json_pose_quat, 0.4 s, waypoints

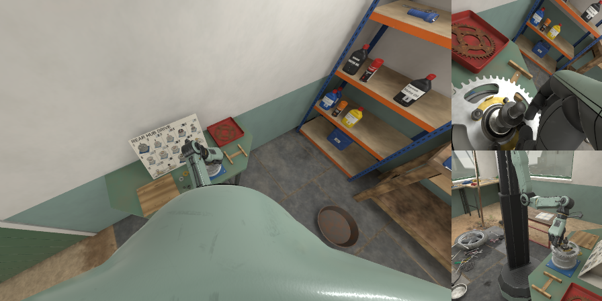R 549 48 146, -4 8 -100, 42 -90 -9, 3, tips 22 40 129, 24 71 131, 8 52 79, -13 49 71. Base. Head -3 58. Camera 98 -4 992, 53 -3 -85, -5 -100 0
{"arm": {"position": [0.549, 0.048, 0.146], "rotation": [0.044, -0.975, -0.218, 0.012], "gripper": 0.003, "thumb": [0.022, 0.040, 0.129], "index": [0.024, 0.071, 0.131], "middle": [0.008, 0.052, 0.079], "ring": [-0.013, 0.049, 0.071]}, "base": [0.000, 0.000, 0.000], "head": [-0.055, 1.013]}

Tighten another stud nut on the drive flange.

{"arm": {"position": [0.551, 0.047, 0.142], "rotation": [0.036, -0.867, -0.496, 0.021], "gripper": 0.005, "thumb": [0.022, 0.039, 0.128], "index": [0.023, 0.073, 0.131], "middle": [0.007, 0.052, 0.088], "ring": [-0.013, 0.048, 0.079]}, "base": [0.000, 0.000, 0.001]}
